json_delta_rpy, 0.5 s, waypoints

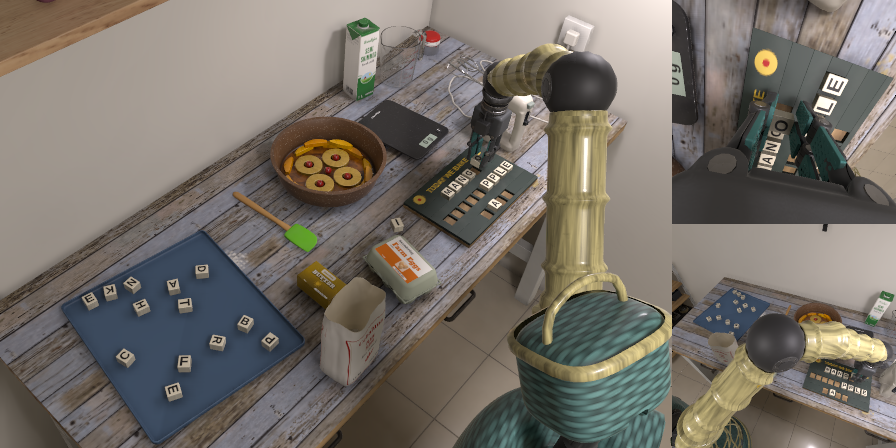R 474 -833 69, 1 1 -100, -99 17 -1, 27. Base. Camera 147 506 1217, 33 -59 -74, -85 -52 4

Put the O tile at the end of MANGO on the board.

{"arm": {"position": {"x": 0.3, "y": 1.4, "z": -7.6}, "rotation": {"roll": -0.5, "pitch": 0.0, "yaw": 0.5}, "grip": 0.00}}
